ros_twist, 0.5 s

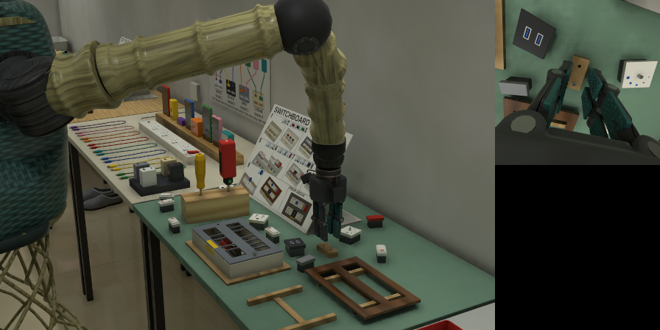R 729 -368 65, 0 0 -100, 98 -22 0, 26. Base. Camera -431 -1473 789, 60 73 -32, 77 -64 -2

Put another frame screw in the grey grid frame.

twist: {linear: {x: 0.000, y: 0.000, z: -0.059}, angular: {x: 0.00, y: 0.00, z: 0.00}}
gripper: {position: 0.000}
cmd_vel: {linear: {x: 0.000, y: 0.000}, angular: {z: 0.000}}
